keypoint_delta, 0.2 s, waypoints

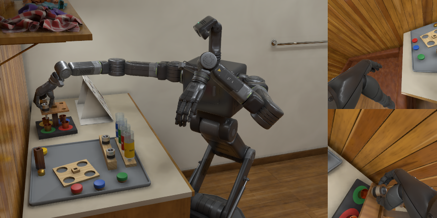R -611 679 1679, -7 98 17, -95 -1 -30, 28, tips 12 24 124, 25 66 125, 7 68 125, -10 43 56, -22 42 51. L 96 530 1216, 0 100 0, 59 -1 81, 96, tips 15 12 123, 21 -106 124, 4 -106 125, -13 -107 122, -28 -104 102. Base. Camera 1665, 1 38 93, 100 -1 0

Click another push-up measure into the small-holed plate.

R501501501485500496511500504t500499500i500499500m500499500r500500500l500500500 L500500500 B500500500
